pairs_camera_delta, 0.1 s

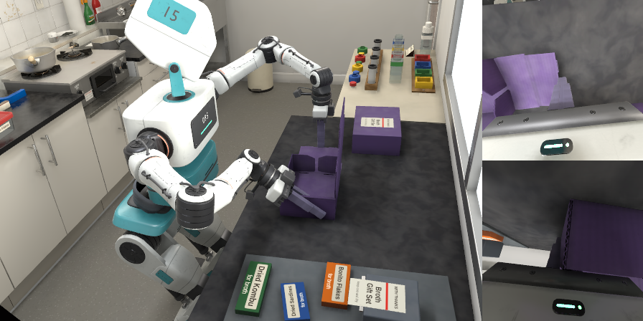R 231 149 1304, 83 56 9, 25 -51 82, 9. L 293 -60 1642, 9 85 52, 24 -53 82, 0. Base. Camera 832, -8 -86 -51

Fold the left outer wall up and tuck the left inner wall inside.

R: position x=+4 y=+11 z=+6 rotation rx=-0.2 ry=+1.0 rz=-0.7 grip=-2 | L: position x=-5 y=-9 z=-24 rotation rx=-1.1 ry=+0.0 rz=+0.3 grip=+2 | base forward=+0 left=+0 turn_left=+0.0
